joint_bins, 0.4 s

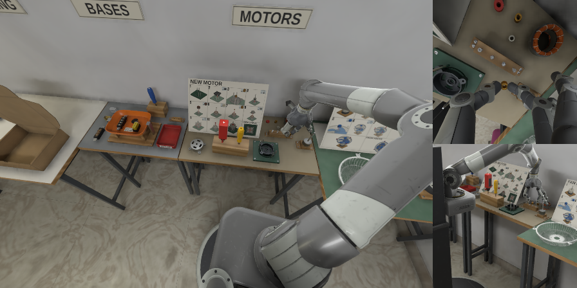R joints 43 55 55 94 145 -69 -78, 653 -72 83, 3 -3 -100, 60 -80 4, 12, tips 0 -20 175, 30 100 173, 0 15 178, -30 106 172. Torso joints 752. Base. Camera 9 174 808, 54 14 -83, 26 -97 0

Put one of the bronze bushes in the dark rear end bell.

124 104 132 178 117 155 162 0 128 128 128 128 128 128 128 128 128 128 128 128 128 128 128 128
